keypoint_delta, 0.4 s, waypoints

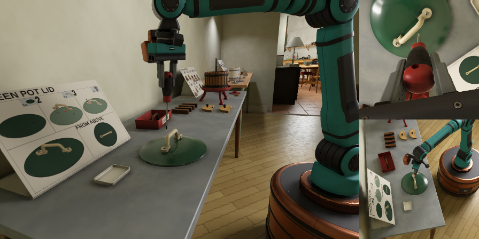R -45 62 636, -8 99 11, -80 0 -60, 31. Camera 319, -1 28 96, 100 5 0

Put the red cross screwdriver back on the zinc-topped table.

R625544573396462556425462545
